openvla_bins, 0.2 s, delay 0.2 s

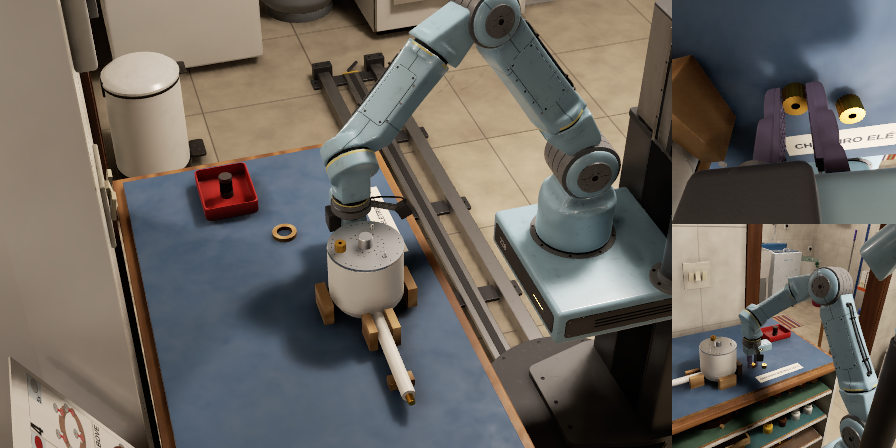R 29 44 1967, 3 78 62, -25 -60 76, 15. Camera 2172, -3 -78 -62

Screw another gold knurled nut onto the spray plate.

127 105 109 128 78 89 0
